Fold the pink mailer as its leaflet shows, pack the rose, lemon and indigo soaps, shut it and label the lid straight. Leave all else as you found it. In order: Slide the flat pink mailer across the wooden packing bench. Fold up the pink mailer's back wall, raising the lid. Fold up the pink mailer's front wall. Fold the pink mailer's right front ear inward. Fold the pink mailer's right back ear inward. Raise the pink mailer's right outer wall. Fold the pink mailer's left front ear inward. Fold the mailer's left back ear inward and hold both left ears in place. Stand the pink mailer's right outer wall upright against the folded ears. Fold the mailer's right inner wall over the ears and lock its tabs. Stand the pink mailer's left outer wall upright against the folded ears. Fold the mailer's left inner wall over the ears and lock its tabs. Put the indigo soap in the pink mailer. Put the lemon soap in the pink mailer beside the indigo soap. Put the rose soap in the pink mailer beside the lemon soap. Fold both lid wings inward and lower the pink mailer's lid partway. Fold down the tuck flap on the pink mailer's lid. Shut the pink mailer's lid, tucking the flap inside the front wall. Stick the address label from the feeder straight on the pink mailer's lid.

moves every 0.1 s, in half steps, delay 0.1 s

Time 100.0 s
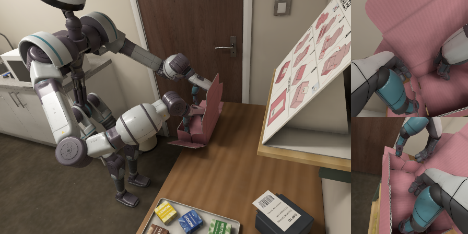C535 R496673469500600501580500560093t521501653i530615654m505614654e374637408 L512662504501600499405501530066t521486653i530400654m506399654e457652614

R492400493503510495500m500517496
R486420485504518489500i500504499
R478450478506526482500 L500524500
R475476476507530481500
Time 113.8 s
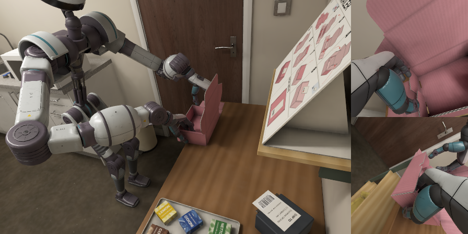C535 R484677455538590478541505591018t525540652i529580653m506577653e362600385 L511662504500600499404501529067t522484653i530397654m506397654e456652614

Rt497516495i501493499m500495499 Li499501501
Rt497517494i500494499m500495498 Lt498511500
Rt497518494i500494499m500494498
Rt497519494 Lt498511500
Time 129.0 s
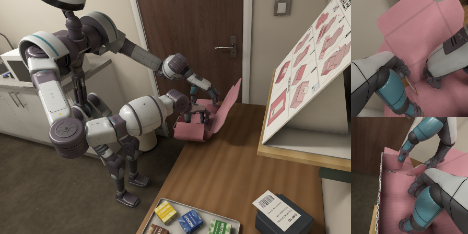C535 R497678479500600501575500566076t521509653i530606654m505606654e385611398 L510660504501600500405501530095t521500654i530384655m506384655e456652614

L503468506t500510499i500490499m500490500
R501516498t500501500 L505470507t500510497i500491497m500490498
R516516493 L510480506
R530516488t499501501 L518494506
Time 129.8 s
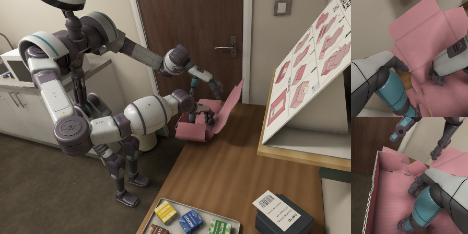C535 R503678477499600501575500566078t523507654i529606654m507604654e389611400 L513652507501600500405501530119t521517650i529372654m506367653e460649613

Rt498510500i500494500m499499500
Rt499516499i500490500m499497500
hold
Rt499514499i500491500
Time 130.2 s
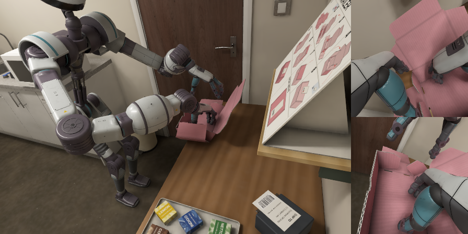C535 R505678476499600501575500566077t523508654i529605654m506604654e390611401 L514652507501600500405501530119t521517650i529372654m506367653e460649614

R500526496t499509500i500495500m500500501
Rt499505500i500497500m500501500
Rt499502500i500498500m500502500 L505502496
Rt499501500i500499500m500502500
Rt499499500i500499500 L506502497
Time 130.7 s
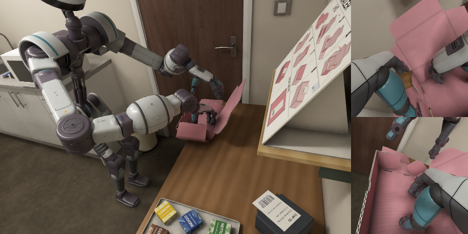C535 R505678476499600501575500566069t523514653i530604654m506603654e390611401 L514652507501600500405501530119t521517650i529372654m506367653e460649614

Ri500500501m500502500
Rt499498500
Ri500501500
R499516497m500501501 L504504498t501502499i500491496m500498499
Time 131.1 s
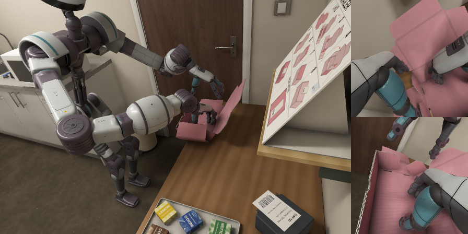C535 R505678476499600501575499566071t523513653i530604655m506604654e390611401 L514652507501600500405501530119t521517650i529372654m506367653e460649613

R499498497t499498501 L505508499t501503498i501488495m500497498
R489490503498502499500 L505512499502502501500
R471490513500506500500t499498500m500501500 L504512500
R466498519500508500500t499498500i500501500 L499510502
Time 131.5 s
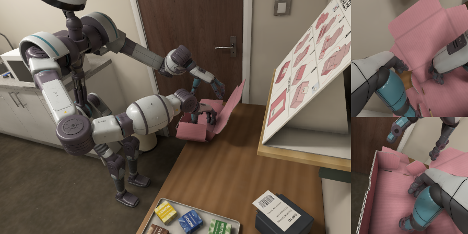C535 R505677476499600501575500566073t522512654i530605654m506605655e389610400 L515654507501600500405501530119t522519649i530367652m506364651e460649613

R477512512 L499512502499500502500
R494522503 L502512501e500496507
R503528499 L504514500501502503500e500496507
R503528499 L504512500
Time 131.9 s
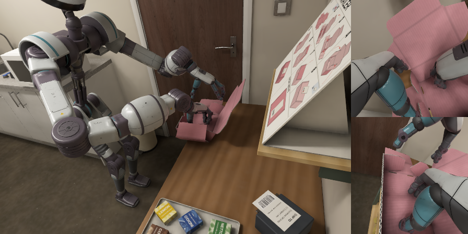C535 R500678479500600501578500563076t521509653i530606654m506606654e386611399 L515656507500600500405500531119t522520648i530366652m506364651e459649614

Rt500502500
R499528497m500502501
Rt500503500i500502501
Rt500504500m500502501
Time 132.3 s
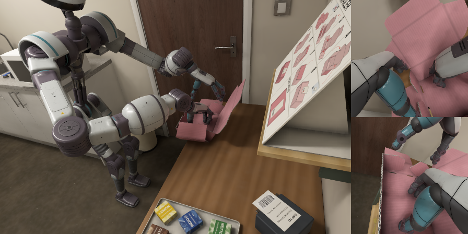C535 R500678479500600501578500563077t522507653i530605654m506605654e387611399 L515657507499600501405499532119t522520648i530365652m506364651e459649615

Rm500503501
Rt499505500i500503500 L505504499
L505516499
Rt499505500m500503501 L505530499
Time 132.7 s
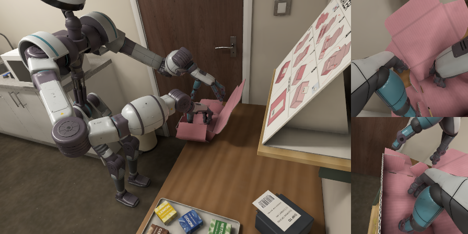C535 R500678479500600501578499563077t522508653i530605655m506605654e387612399 L515657507499600501405499532119t522520648i530365652m506364651e459649615

L505534499500502500500
Ri499503500 L505528499
Rt499506500
Rm500503501 L503508499
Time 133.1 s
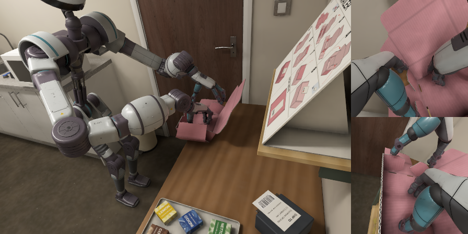C535 R500678479500600501578499563077t522508653i530605655m506606654e387612399 L515662507499600501405499532119t522520648i530365652m506364651e457651616

Li500495497
Rt499507500i500504499m500504501 Li500495497
Ri500504500 Lt499500500i500495497
Li500494496
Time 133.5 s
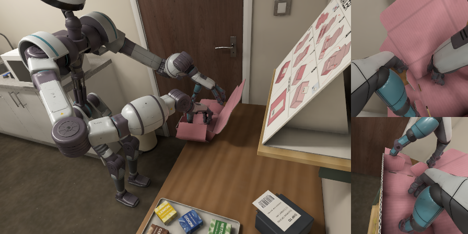C535 R500678479500600501578500563078t522508653i530608654m506606654e387612399 L515663507499600500405499532119t522520648i530365651m506364651e457651616

Rt499507501i500499500 L505506499i500494495
Ri500498500 L505508499
Rt499508501m500504502 Li500502499
Ri500498500
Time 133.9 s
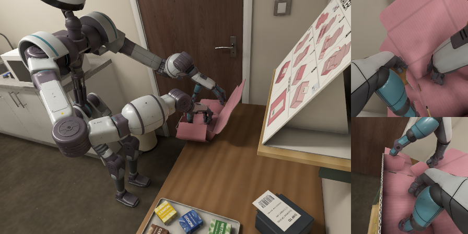C535 R500678479500600501578500563078t522508653i530608654m506606654e387611399 L515663507499600501405499532119t521520648i530360648m506364651e457651616

Rt499508500i500497500 Li500504502
Rm499504502 Lt501499501
Lt501496502i500500501m500503502
Rt499509499m499504502 L503504499t501493504i500503503m500507504
L502506501500498500500t500490504i500507504m500510503
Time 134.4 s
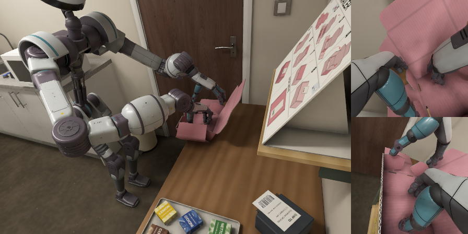C535 R500678479500600500578500563077t521509654i530606654m506606654e387611399 L515663507499600501405499532119t521520649i530364650m506364651e457651616

Ri500501500 L500506500t500488504i500510505m500511502
Rt499508500m500505502 L500508500499498497500t500487502i500512503m500511500
L499510502i500513502m500510500
Rt500506501 L499512502500498500500t501496500i500512501m500510500
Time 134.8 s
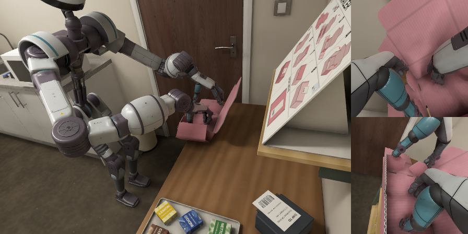C535 R500678479500600501578499563074t521512653i530606654m506606654e387612399 L515662507499600500405499531114t521508653i530371654m506377655e457651616

Rt500505501 Lt501498500i500509499m500511500
Rt500504500 L500512500502498501500t501495500i500508499m500511500
Rt500503500 Lt501492500i500510500m500505500
Rt500502500 L499512502502498501500t500489500i500512500m500505500
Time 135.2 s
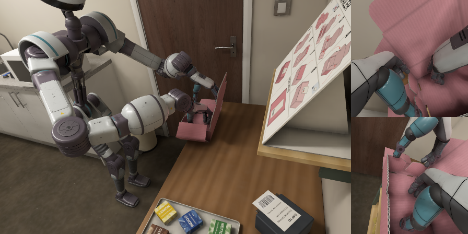C535 R500678479500600500578500563073t521513653i530606654m506606655e387611399 L514662508500600500405500530097t521504653i530382654m506391654e456652617

Rm499506501 L499512502t500488501i500508501m500504500
Rt500501500 L499512502t500493501i500508501
L500512500501498503500t500494500i500508501
Rt501500500 L500514500i500507500
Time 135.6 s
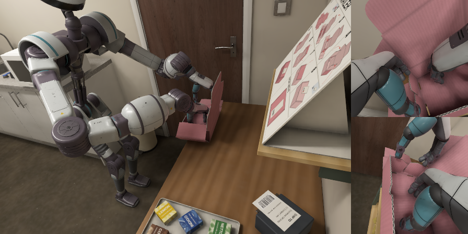C535 R500678479500600500578500563073t521513653i530606654m506606654e387612399 L513662508501600500404501530082t521494653i530388654m506397654e456652617

L500514500500498500500
Rt501499500 Lt501495500i500506500
Rt501499501m500507502 L502512501502498501500t501497501i500502501
L502514501t501494501i500503501m500502500
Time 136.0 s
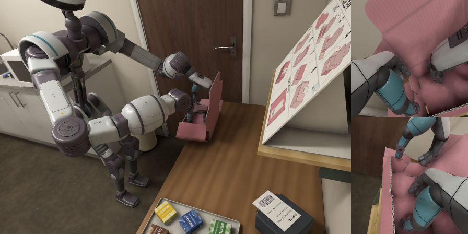C535 R500678479500600500578500563074t521512653i530606654m506606654e387612399 L512662508501600500404501528075t520490653i530393654m506397654e455652617

Rt501498501 L502518501t501490500i500506500
L503520499t501490500i500507500m500503500
Rt501497500 L505524499
Rt502496500m499508501 Li500504500m500501500
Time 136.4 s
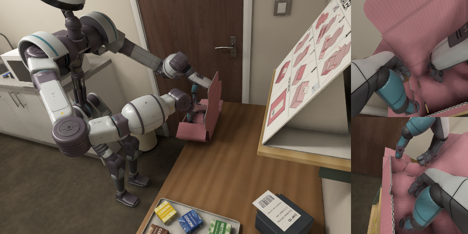C535 R500678479500600500578500563073t521512654i530606654m506606655e387611399 L511662509500600500404500528069t521487653i529397655m506399655e455653617

L507524500t501494500i500502500m500499500
Rt502495500 Lt501495500m500498500
Lt501496500i500501500
Rt502494500 Lt501497500i501500500m500498500
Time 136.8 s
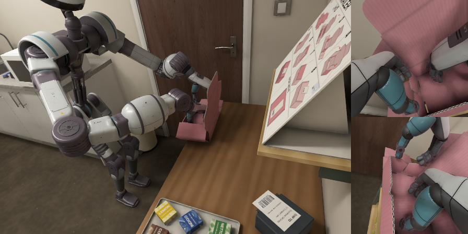C535 R500678479500600500578500563074t521512653i530606654m506606654e387611399 L511662508500600500404500528068t520487653i529398655m506400655e455653616

R501506498 Lt501498500m500498500
R501462498t502493500e500476488 Li500499500
R503418499t501498500e503456483 Lm500498500
R505388499t499502500m501497500e506444482
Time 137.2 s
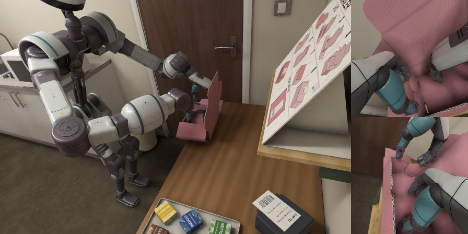C535 R499676479499600501578500563082t522507653i530606654m505612655e387610399 L512662508500600500404500528069t520489653i530399654m506399655e455653616

R498396496501504498500t499503500m501494499e495454481 Lt502497500
R487408490502510492500m501494499e476464474
R479432481502518485500e449480468
R471460474503524479500e431496467
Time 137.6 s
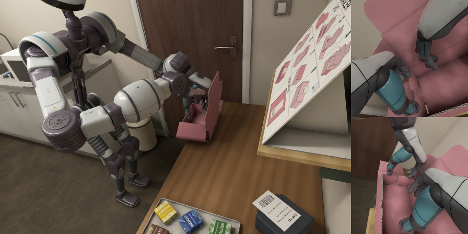C535 R499654478502600501580497560078t522509653i530606654m506608655e385601394 L512662508500600500404500528071t521489653i529399654m506398655e455653617

R467488474504526474500
R464502474504526474500
R464504474504528474500
R465506473504528474500
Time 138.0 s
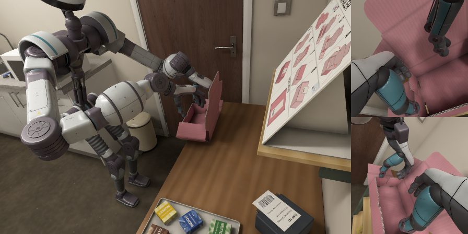C535 R492647473520598501587482545077t522509653i530606654m506607655e370602388 L512662508500600500404500528071t520489653i529399654m506398655e455653617

R467508474504528474500
R467510474504528474500
R466510475504528474500
R466510475504528474500
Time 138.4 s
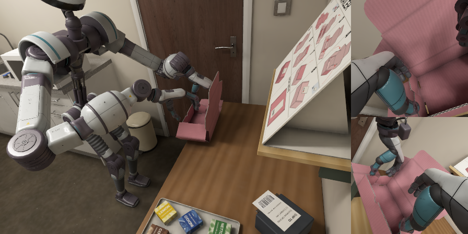C535 R486647467537593498590465526077t522509653i530606654m506607655e354611386 L512662508500600500404500528071t520489653i529399654m506398655e455653617

R466510475502528473500
R468510476502528473500e435552515
R469510475502528473500
R469510475502528473500
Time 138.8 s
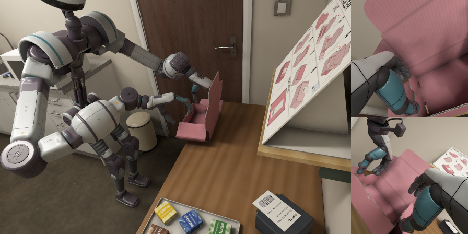C535 R479647462553584492585448508077t522509653i530606654m506607655e340622389 L512662508500600500404500528071t520489653i529399654m506398655e455653617

R469512475504528474500
R469516475504530474500
R472530472501530475500
R479550469501528475500e455558541
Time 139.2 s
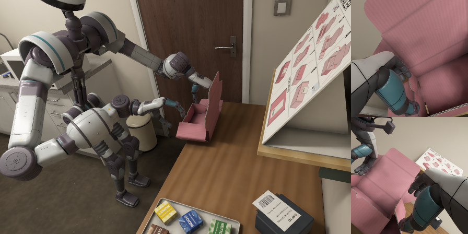C535 R472648457565574483573433490077t522509653i530606654m506607655e328632394 L512662508500600500404500528071t520489653i529399654m506398655e455653617

R491574467501520482500
R507598472501512491500
R515590479 L503524499
R511552490e498514511
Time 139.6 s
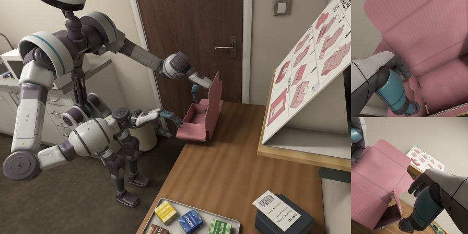C535 R469660450571565474562424480077t522509653i530606654m506607655e320642401 L512662508500600500404500528071t520489653i529399654m506398655e455653617

hold
hold
hold
hold
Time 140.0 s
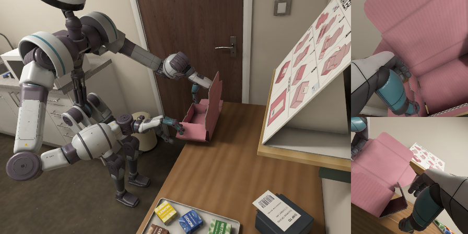C535 R470666449571565473562424479077t522509653i530606654m506607655e320644403 L512662508500600500404500528071t520489653i529399654m506398655e455653617

hold
R508506498
hold
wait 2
R519506495t500501500i500498500m500498500
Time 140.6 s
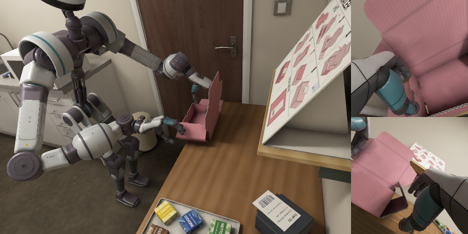C535 R471666449571565473562424479077t522509653i530606654m506607655e321644403 L512662508500600500404500528071t520489653i529399654m506398655e455653617

R536510491t500502500m500499500
R546512490t500511499i500492500m500496499
R542510492500498500500t500502500i500499500m500499500
R530496504494492503500t500506500i500496500m500497500
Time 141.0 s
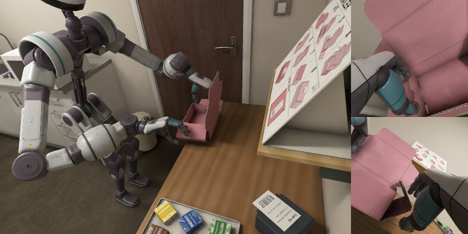C535 R477668448571565473562424479068t522515653i530602654m506604654e324646404 L512662508500600500404500528071t520489653i529399654m506398655e455653617

R519482518485486505500t500496500i500503500m500501500e523480481
R513478529479482508500e522470474
R514482531476478509500t500496500
R515486534475476511500t500498500
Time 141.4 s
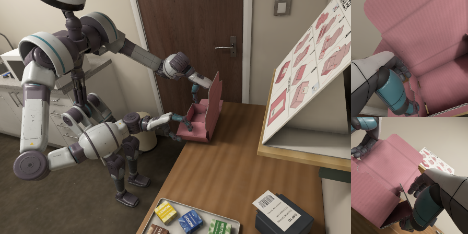C535 R481664452571565472566425494071t521512653i530603654m506604654e329643402 L512662508500600500404500528071t520489653i529399654m506398655e455653617

R515490537475476511500t500499500
R515492537475476511500
R512498535477476512500
R510502522481478512500
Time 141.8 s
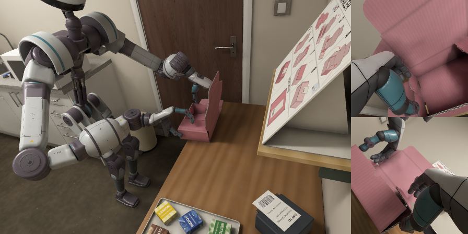C535 R483662459571564472570431520074t521510653i530604654m506605654e334638398 L512662508500600500404500528071t520489653i529399654m506398655e455653617

R507506511486482512500t501502500
R505508503487484513500
R505510503489486515500t502502500e519458476
Re515468483
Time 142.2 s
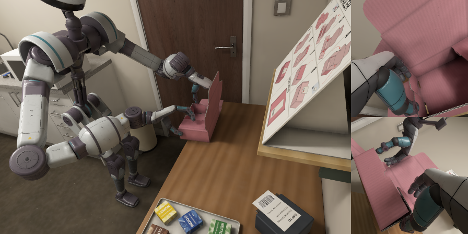C535 R484663462569567474572440536074t520510653i530604654m506605654e338631394 L512662508501600500404500528071t520489653i529399654m506398655e455653617

R505504499500496504500t502502500
R503504499t502503500
hold
Rt502503501
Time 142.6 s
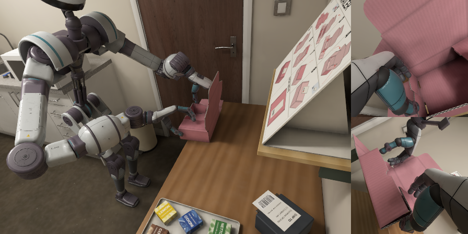C535 R484663462568569475572443539073t521511653i530604654m506605654e340626391 L512662508500600500404500528071t520489653i529399654m506398655e455653617

hold
R505504499498498503500t500501500i500496500m500497500
R509508501492492509500t500499500i500495500m500495500
R512514500490488513500i500495500
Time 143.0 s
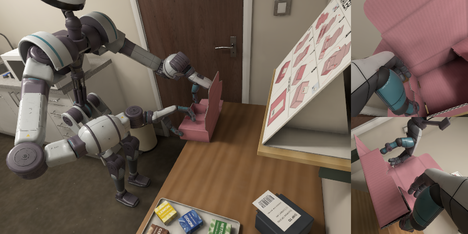C535 R484664462567569474573445541071t521511653i530602654m506603654e340626391 L512662508500600500404500528070t520489653i529399654m506398655e455653617

R513516498492486514500i500495500m500495500
R511520497492486514500i500495500m500495500
R514520496489486515500i500501500
R513526498486484520500m500495500
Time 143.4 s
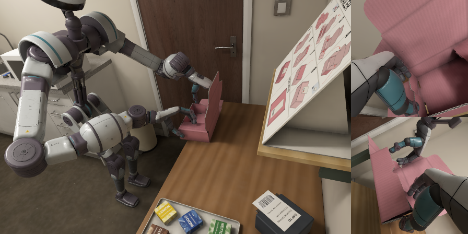C535 R485667462563573476572454552066t521510653i529596654m506597654e345620388 L512662508500600500404500528071t520489653i529398654m506398655e455653617

R513530498484480523500m500496500
R511532497486478524500m500496500
R507534495488478525500t500501500i500499500m500501500
R507532492490482524500t500507500i500496500m500499500
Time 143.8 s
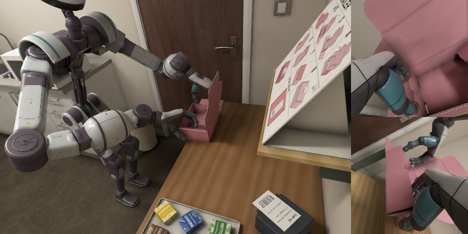C535 R487672462556579476569471566065t521511654i530599654m506594654e353609385 L512662508500600500404500528071t520489653i529398654m506398655e455653617

R505530491490484524500
R505524491493486524500t500506500i500496500m500496500
R505516491498488522500t500505500i500496500m500495500
R505512491501490522500t501504500i500496500m500495500
